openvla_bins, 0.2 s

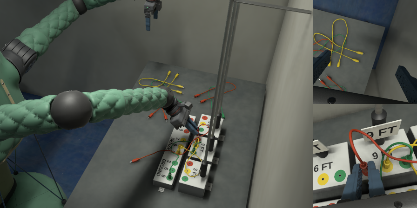R 165 112 1557, 67 67 32, -31 64 -70, 11. L -22 -408 1841, -2 74 68, 30 -64 71, 110. Base. Camera 1249, 1 -74 -68

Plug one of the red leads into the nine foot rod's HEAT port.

131 133 130 127 128 128 0 128 128 128 128 128 128 255 128 128 128
